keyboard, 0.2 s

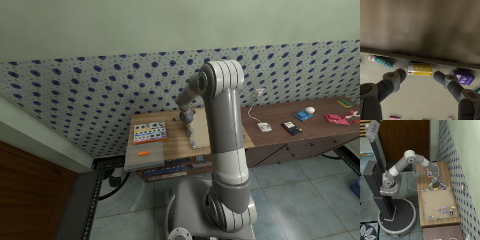R 72 759 555, 20 98 6, -29 0 96, 54, tips 0 -39 176, 30 124 157, 0 37 178, -30 124 157. Base. Camera 1652, 0 78 62, 100 0 0

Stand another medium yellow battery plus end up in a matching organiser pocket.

> f8
